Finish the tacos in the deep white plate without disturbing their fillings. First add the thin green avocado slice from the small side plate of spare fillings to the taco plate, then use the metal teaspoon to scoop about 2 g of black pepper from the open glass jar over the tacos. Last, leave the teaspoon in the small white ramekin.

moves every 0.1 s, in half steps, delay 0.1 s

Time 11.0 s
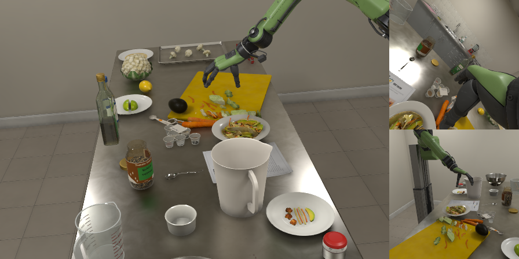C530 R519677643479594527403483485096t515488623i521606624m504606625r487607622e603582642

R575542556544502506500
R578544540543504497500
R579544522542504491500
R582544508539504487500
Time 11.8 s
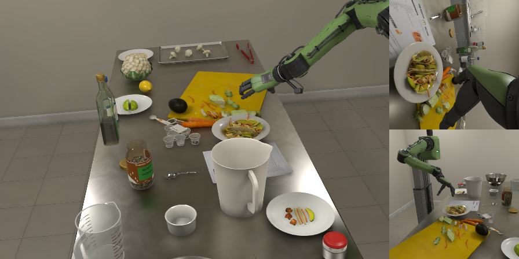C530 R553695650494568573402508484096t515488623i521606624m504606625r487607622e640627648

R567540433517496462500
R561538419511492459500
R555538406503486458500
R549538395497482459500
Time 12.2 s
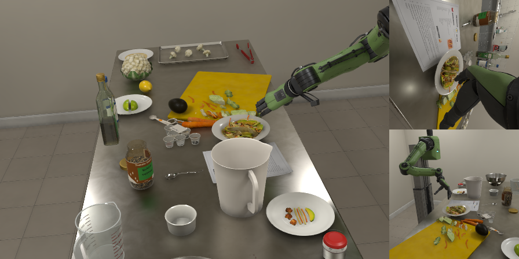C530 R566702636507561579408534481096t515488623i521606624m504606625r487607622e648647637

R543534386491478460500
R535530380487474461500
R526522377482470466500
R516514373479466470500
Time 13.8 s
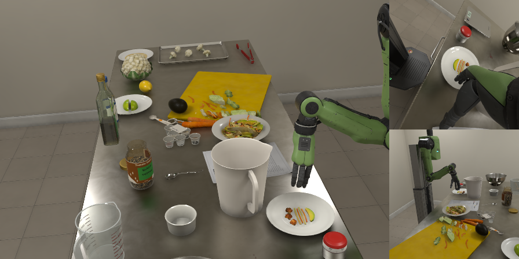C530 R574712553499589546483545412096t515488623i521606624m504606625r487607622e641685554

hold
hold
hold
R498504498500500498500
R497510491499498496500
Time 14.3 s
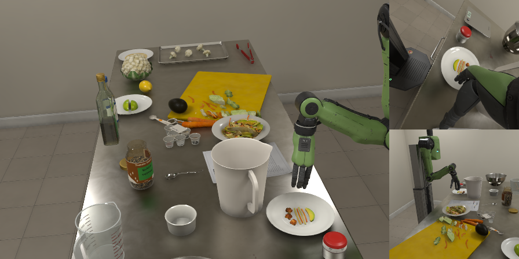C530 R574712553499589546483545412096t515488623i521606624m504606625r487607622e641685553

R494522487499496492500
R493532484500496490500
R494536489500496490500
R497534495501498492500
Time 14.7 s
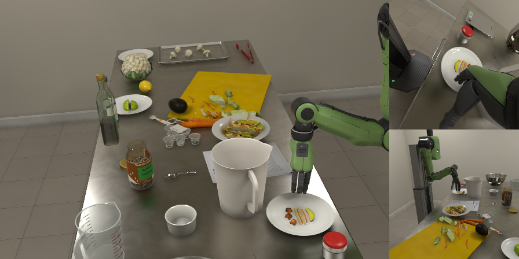C530 R573718550504589545488545412096t515488623i521606624m504606625r487607622e638685552

R499526504
R503518509502500500500
R504510511504500501500
R503502515504500501500
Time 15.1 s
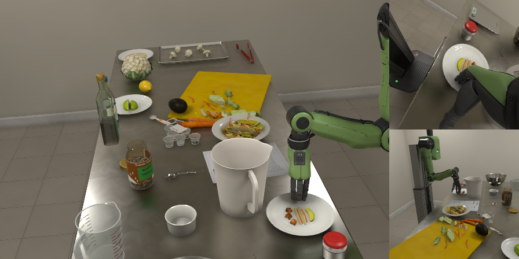C530 R573723551506588546490547412096t515488623i521606624m504607625r487607622e638685553

R502502521504500499500
R502502525506500499500
R502502525m500498501
R502502523504500499500m500497501
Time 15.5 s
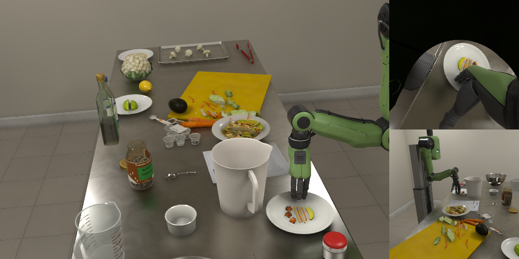C530 R573722553505587548490549413096t515488623i521606624m504608625r487607622e638685555

R503504519504500499500
R502504514m500496501
hold
Rm500497502
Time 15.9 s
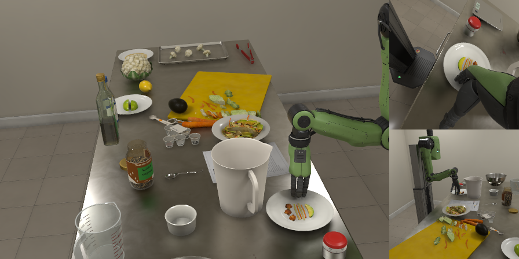C530 R574722555505587550490550414096t515488623i521606624m504608625r487607622e639685556

R500504510502500498500m500497502
hold
hold
R502504513m501497501
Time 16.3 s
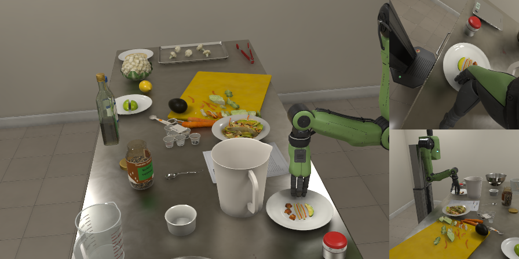C530 R574722555505587550490550414096t515488623i521606624m504607626r487607622e639685557

R501502516504500499500
R502502525506500499500
R503502531508500499500m500498500
R507500542511502498500
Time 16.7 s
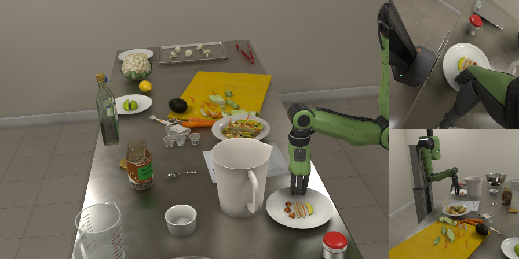C530 R574722558505586552490552415096t515488623i521606624m505606626r487607622e639685558

R507500550513502498500
R507500552512500500500
R505498552512498500500
R503498553514498498500
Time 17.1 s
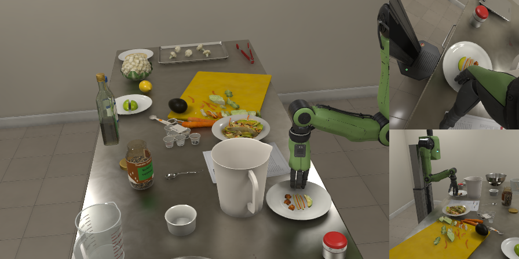C530 R575721568505581559490559420096t515488623i521606624m504605625r487607622e640686566

R503498553514496498500
R501498551513494498500m499499500
R499498551513492498500m499500500
R498498548512494500500
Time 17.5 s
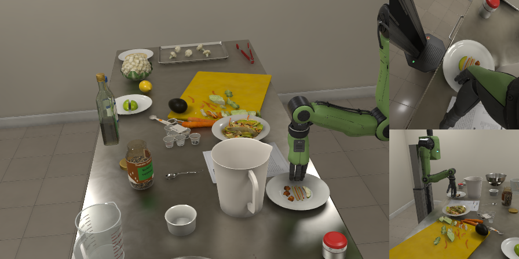C530 R575720578503575566494566425096t515488623i521606624m504606625r487607622e640686573

R498498544510496500500
R500500535508496499500
R500500524506498499500
R500500514
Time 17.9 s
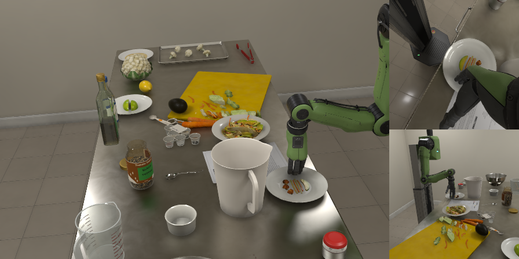C530 R575720585501571570496570429096t515488623i521606624m504606625r487607622e640685578

R500500510502500498500m500500501
R501498506
R501496504502500500500m501500500
R502490502499500504500
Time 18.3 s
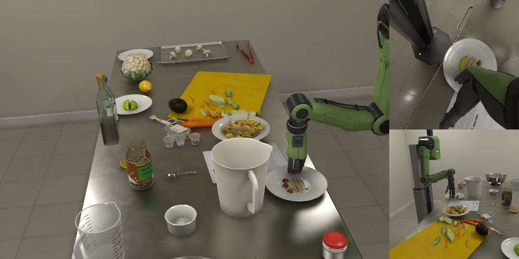C530 R575719586502571571496571430096t515488623i521606624m504607626r487607622e640685579

R503480496499498506500m501499500
R503472494499498508500
R503468492498498510500
R503474494498498510500
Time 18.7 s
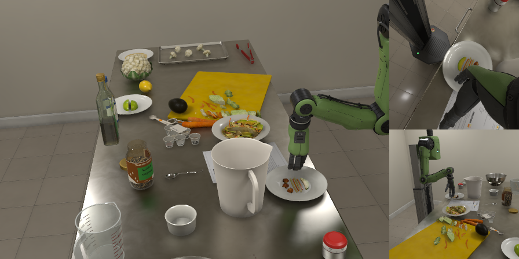C530 R576714585496571570493570429096t515488623i521606624m504606626r487607622e642685579

R505482497499498506500
R504492499500498502500
hold
hold
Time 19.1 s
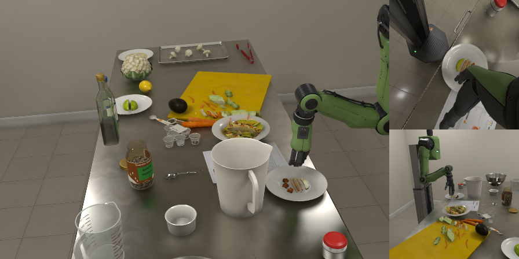C530 R576711584493571570492569429096t515488623i521606624m504606626r487607622e643685579

hold
Rm499499500
Ri498500500m499483499r500492501
Ri496500500m500455486r500462496
Ri495500500m502444462r502437471
Rm502460455r502447450
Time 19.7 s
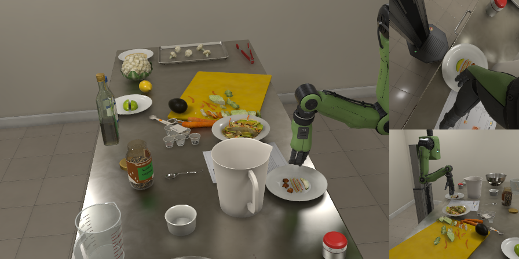C530 R576711584493571570492569429086t515488623i518606624m504572618r487580621e643685579

Ri498500500m502483469r503473454
Rr501496473
Rm500498493
Rr500501496
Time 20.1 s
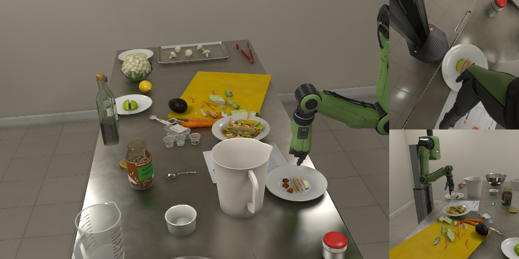C530 R576711584493571570492569429072t515488623i515605624m506544580r490539570e643685579

R500500500500502502500t500508502i500492502m500500496
R501500496499504504500t500512502i500489502r500500499
R501500492497510506500t500512501i500488501
R502502490494518509500t500510498i500489494
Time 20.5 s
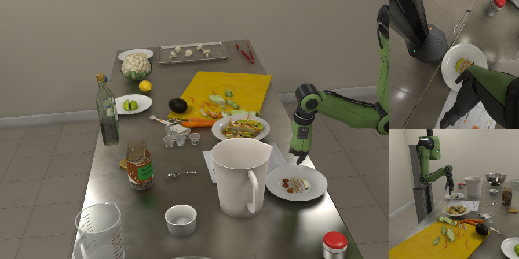C530 R576711584494571570490569428061t515494625i515598626m506544574r490540567e644685579

R502504488493524515500t500509493i500490490
R503504484491526519500t500511487i501488483
R503506482489528518500t501511484i501489487
R503506482489530518500t501511488i501489493
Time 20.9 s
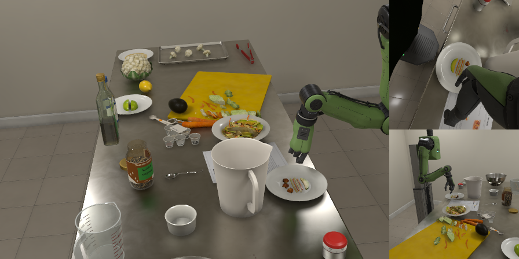C530 R577712581498575566468562428035t516511615i516580612m506544574r490540566e649684578

R503506482487530518500t501512494i501490499
R501508482487530518500t500510498i500495500
R501508482485530516500t500503499i500495499
R503508482485528516500
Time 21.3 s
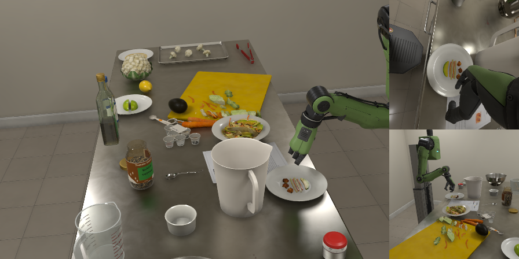C530 R577714577502581559445550433017t517524607i517569608m506544574r490540566e655683577

R503510482485528518500t500499500i500498500
R503510482483528515500t500502500
R501510482483528515500t501503500
R501510482481528515500t500501499i500498499r500500499
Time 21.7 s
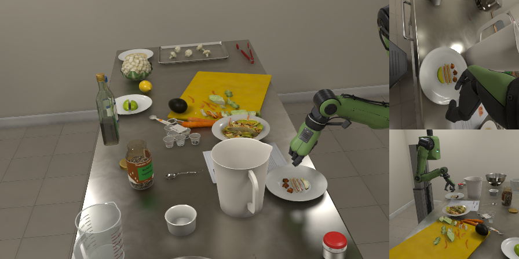C530 R578716573504587549428537441017t517524606i517567608m506544574r490540566e660682576

R502510480481528515500t500501500i500497499m500500497r500500497
R501506482481528515500i500499500m500500501r500499500
R503506482479528515500t500501500i500501500m500500501r500500501
R501504482479526515500
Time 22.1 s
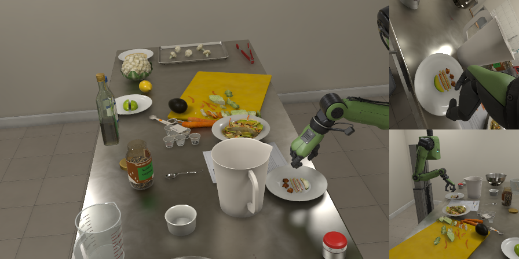C530 R578718568502594534412518456013t517526606i517566607m506543573r490540565e669680575

R501504484479526515500i500501500
R503502484477526514500
R501508484478526512500
R497518481479526506500
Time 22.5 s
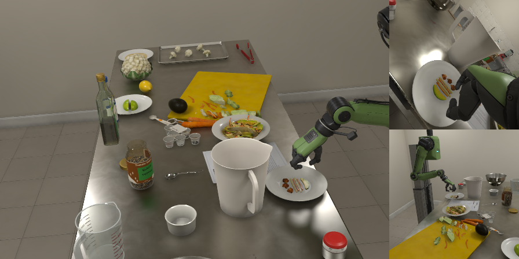C530 R578719565498598520405504470014t517526606i517567607m506544574r490540566e673678574

R497526483482522501500
R500526488486516498500
R503522492492510497500
R505514497496504497500
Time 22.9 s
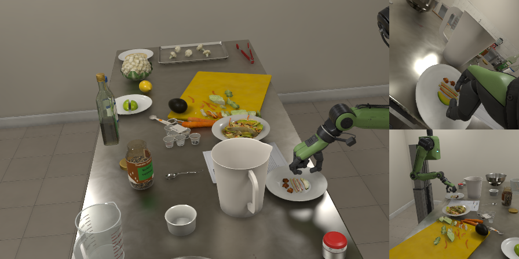C530 R578724561498600506401499486014t517526606i517567607m506544574r490540566e675677572

R502506498
hold
R500500498500500500500
hold
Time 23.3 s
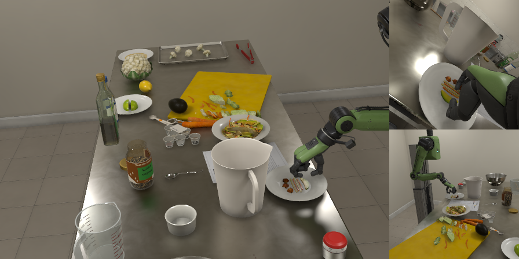C530 R579726560499600505401500487014t517526606i517567607m506544574r490540566e675677571

R500500500
R500502502t500501500i500499500
R502504502500500502500t500502500i500498500m500500498r500500498
R502510502499502504500t500501500i500499500m500501500r500499500
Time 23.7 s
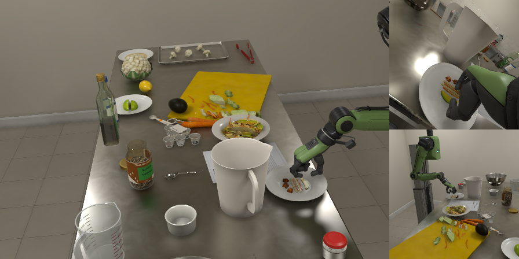C530 R579726560499600505401500488013t517527606i517567608m506544574r490540566e676677571

R502518502499502506500t500502500i500498500m500500498r500500499
R502520502t501500500i500499500m500500501r500500501
R502520500500500502500t500502499i500498499m500500499r500501499
R500518500t501500500i500499500m500500501r500500501
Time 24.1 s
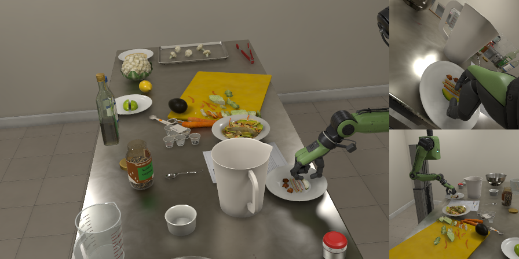C530 R579729561496600504401497488011t517528606i517565608m506544573r490540565e677676572

R500516500t500502500i500498500m500500499r500500499
R500510500t500500501i500499500m500500501r500500501
R500508500i500501500
Ri500501500m500500502
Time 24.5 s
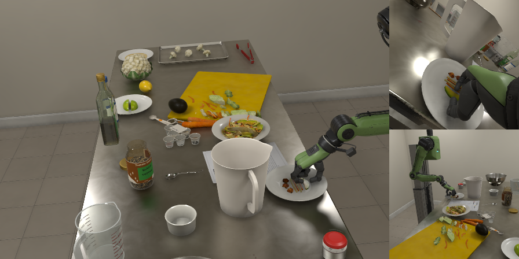C530 R579733561496600504401496488009t518530606i518564607m506543573r490540565e677676572

R500502500m500500501
hold
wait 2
R500502500
R500504500
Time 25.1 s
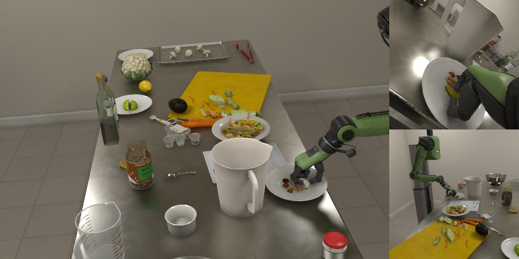C530 R579734561496600504401496488010t517529606i518565608m506543574r490540566e677676572

hold
hold
hold
hold
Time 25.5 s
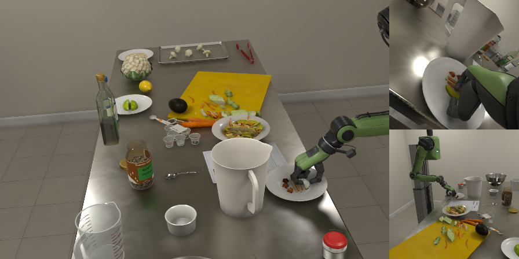C530 R579734561496600504401497488010t517529606i518565607m506543574r490540566e677676572

Rt500505500i500495500
hold
hold
Rt500501500
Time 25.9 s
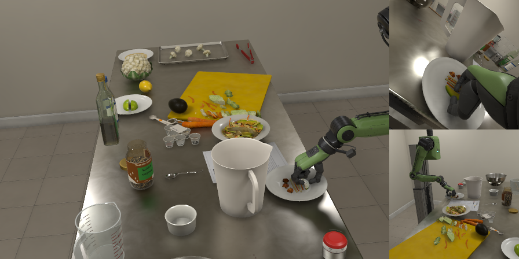C530 R579734561496600504401496488004t517533607i518561608m506543574r490540566e677676572

Rt500499499i500498499m500500499r500500499
Rm500500497r500500497
Rt500501499i500497499
R500502500i500498500m500500497r500500497
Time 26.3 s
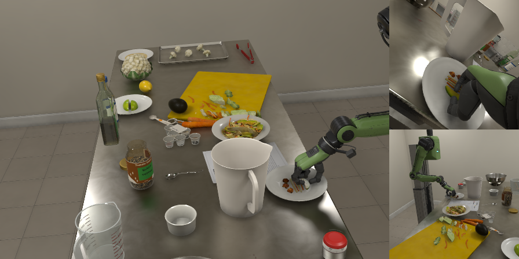C530 R579734561496600504401496488005t517532606i518560607m506543572r490541564e677676572

Rm500500497r500501498
Rr500501498
hold
hold
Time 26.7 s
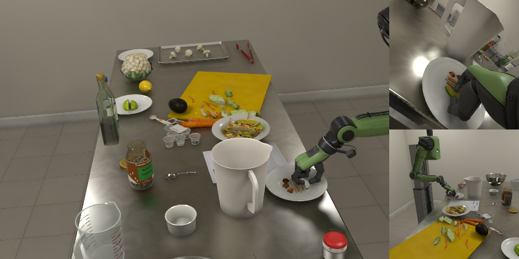C530 R579734561496600504401496488004t517533606i518560607m506543569r490541561e677676572

hold
hold
R500500500
R500496500
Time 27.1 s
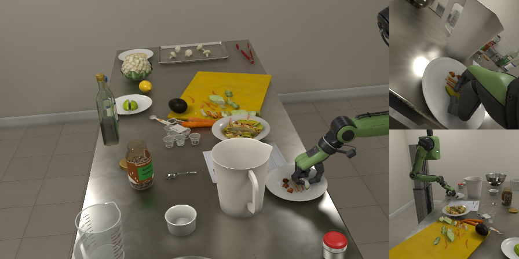C530 R579734561496600504401496488004t517533606i518560607m506543569r490541561e677676572

R500492500
R500488500
R500484500
R500482500
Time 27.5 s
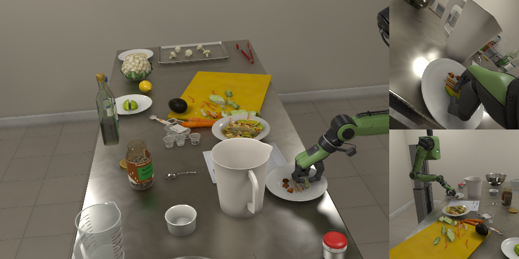C530 R579731561496600504401497488004t517533606i518560608m506543569r490541561e677676572

R500482500
R500486500
R500492500
hold
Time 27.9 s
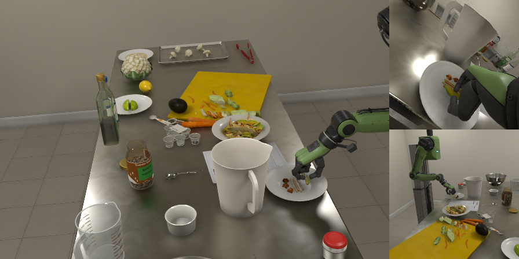C530 R579728561496600504401496488004t517533606i518560608m506543569r490541561e677676572

hold
hold
R498494500
R498488500
R494476501500502500500
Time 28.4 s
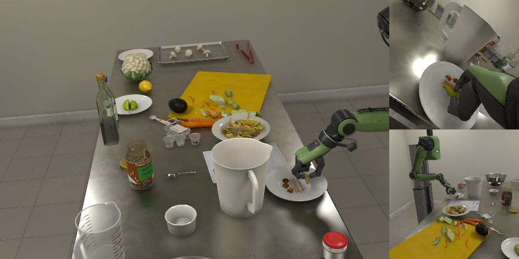C530 R579727561496600504401497488004t517533606i518560608m506543569r490541561e677676572

R481468505498506500500
R449464515494514501500
R416468526489522504500
R402476540488532500500
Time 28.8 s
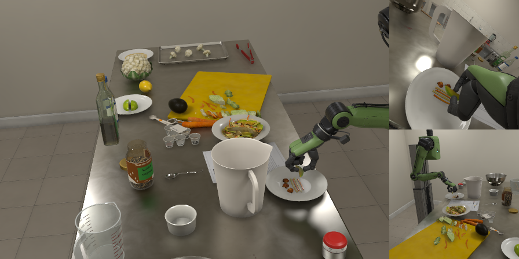C530 R569720564495600500400495499004t517533606i518560608m506543569r490541561e667680577

R403482554489538496500i500497499
R412486564489544492500
R420488571492548490500
R428488577493548493500
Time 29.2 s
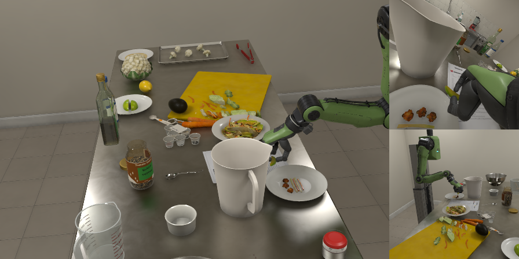C530 R549717576499600492405501530004t517533606i518560608m506543569r490541561e645683587

R433488578493548493500
R439486579495550495500
R445484580495550495500
R453484581497550495500
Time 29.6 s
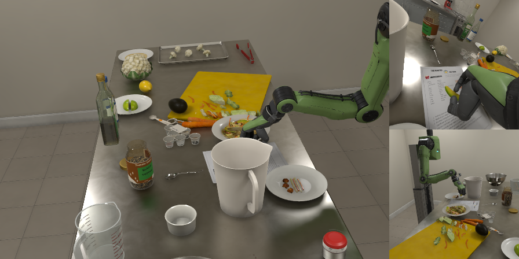C530 R536715592500599488422508562004t517533606i518559608m506543569r490541561e627680595

R459484580496550497500
R466486579498548498500
R474488581498548498500
R482492578499550496500
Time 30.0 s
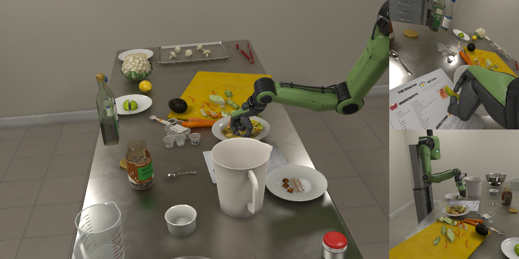C530 R529712607498599486446511584004t517533606i518559608m506543569r490541561e618676600

R488494577499550496500
R495496576499550496500
R501496575501550496500
R508496572501548496500
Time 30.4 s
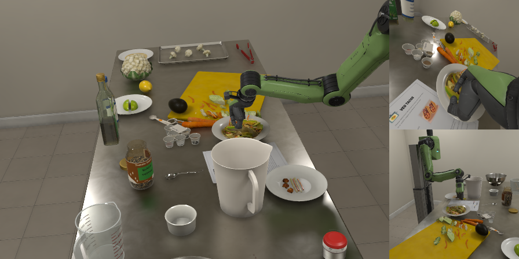C530 R526711623496599485482514597004t517533606i518559608m506543569r490541561e608671605

R512498569501548496500
R519500566503550496500
R523502563503548494500
R525506553501542494500
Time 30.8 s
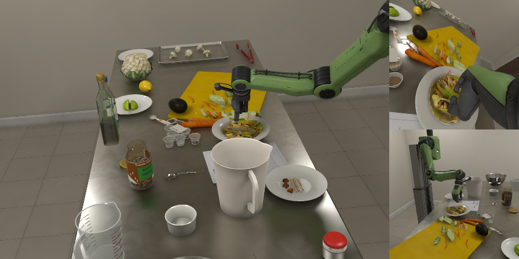C530 R529711640494599489523513596004t517533606i518559608m506543569r490541561e600664610

R526508539501536494500
R522506524503524496500
R514502513503512496500
R507502505500506498500
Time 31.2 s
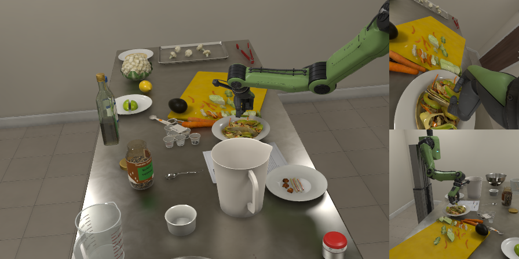C530 R533713646495599491542511590004t517533606i518559608m506543569r490541561e598662611

hold
hold
hold
R501502504
R499506508502502502500
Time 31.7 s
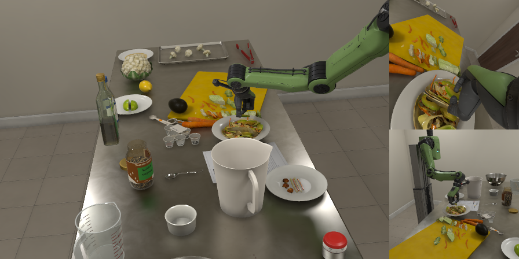C530 R533713646495599491543511590004t517533606i518559608m506543569r490541561e598661611

R497512516501506504500
R497520520501508504500
R498526524501508504500
R497530526499506504500
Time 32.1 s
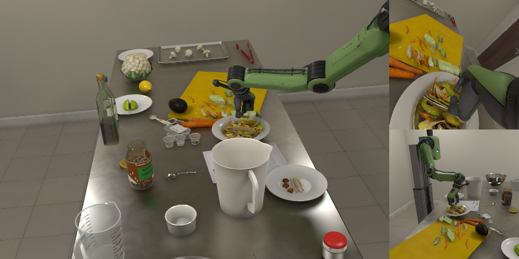C530 R533717650492599492546511588004t517533606i518559608m506543569r490541561e597660611

R498530522
R500530514500500502500
R501524506500500502500
R500518502500500502500
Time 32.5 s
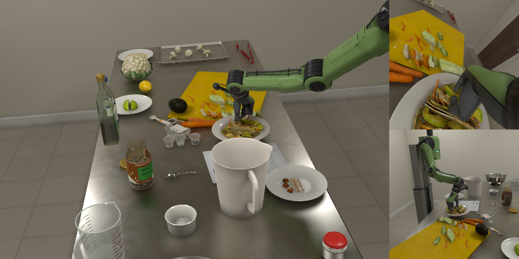C530 R533723654490599491548513587004t517533606i518559608m506543569r490541561e594659611

R500512500
R500508500
R500506500500500500500
hold
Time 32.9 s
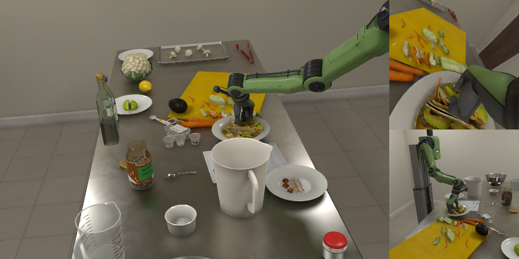C530 R532726654489599490547514587004t517533606i518559608m506543569r490541561e594659610

hold
hold
hold
hold
